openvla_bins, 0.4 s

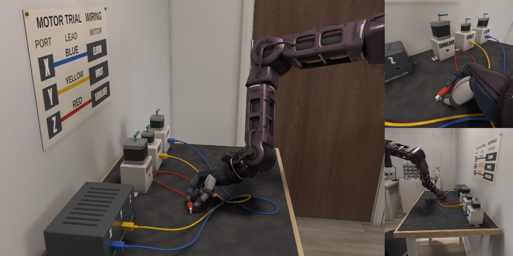R 0 182 898, -57 82 -11, -49 -23 84, 12, tips 12 21 104, 13 57 105, 5 36 61, -8 34 55, -18 32 49. Base. Camera 497, 1 -94 -34

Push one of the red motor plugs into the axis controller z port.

141 101 127 128 128 128 38 128 128 128 128 128 128 128 128 129 128 128 128 128 128 128 128 128 128
